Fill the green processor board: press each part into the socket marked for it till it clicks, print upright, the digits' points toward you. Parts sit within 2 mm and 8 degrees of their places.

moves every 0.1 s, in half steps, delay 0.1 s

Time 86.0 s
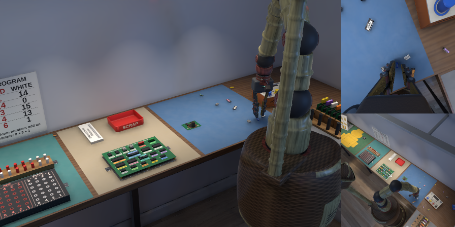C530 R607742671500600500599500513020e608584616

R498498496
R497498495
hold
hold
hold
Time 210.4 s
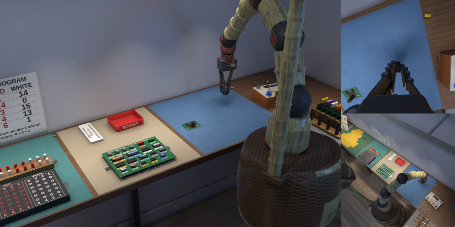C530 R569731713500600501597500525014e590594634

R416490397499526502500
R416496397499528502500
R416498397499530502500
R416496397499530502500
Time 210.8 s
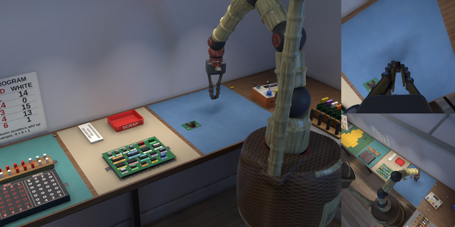C530 R552729693500600501600499508014e584588622

R416498394497530500500
R417498395499532502500
R418498398499532502500
R419498399499532502500
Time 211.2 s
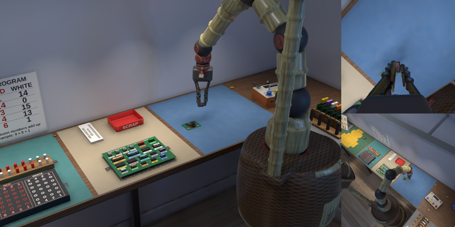C530 R535728673501600501599499487014e577584612

R419498402499532502500
R421500401497532500500
R419500399497532500500
R418498398499534502500
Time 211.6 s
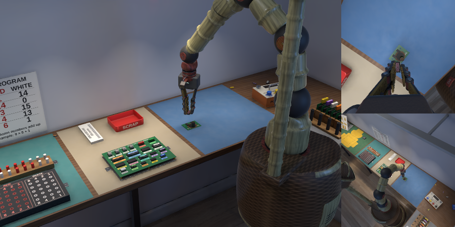C530 R519729654501600501594499465014e570583603

R418498398499534502500
R418498398498532503500
R418498401498530503500
R418498401499530502500
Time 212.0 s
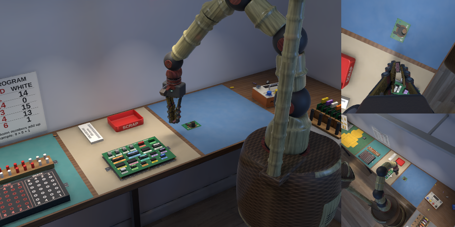C530 R502729634501600501584499445014e562583594

R418498398499530502500
R418498398499530502500
R419498399498528503500
R418498401498526503500
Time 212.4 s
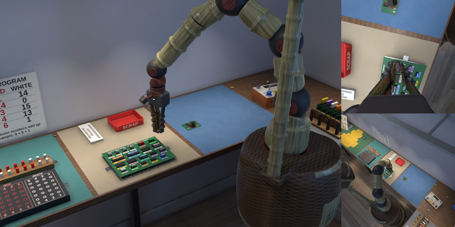C530 R485729614501600501571500429014e554585586

R418500401499524502500
R423504405497520500500
R431510414499518502500
R445524431499512502500
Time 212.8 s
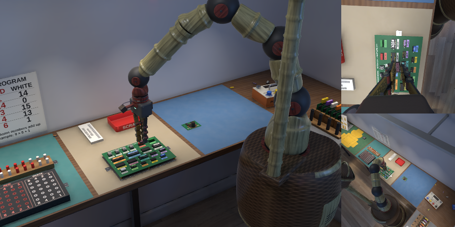C530 R468729594501600501558500419014e544590578

R458536446499508502500
R475540467
R488536486
R500524497
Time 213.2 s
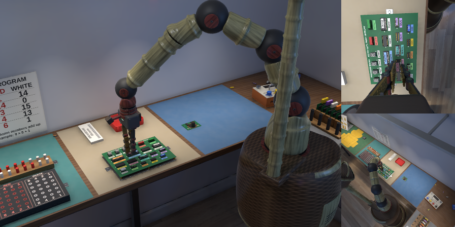C530 R458736583501600501553500415014e536596573

R503512500
hold
hold
R502496501
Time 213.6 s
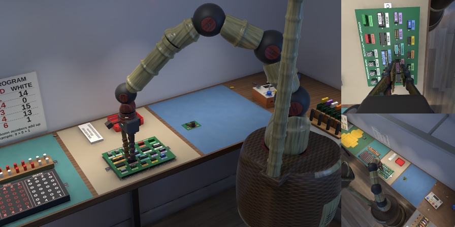C530 R458739582501600500553500415014e534598573

hold
hold
hold
R504496501
R506496502
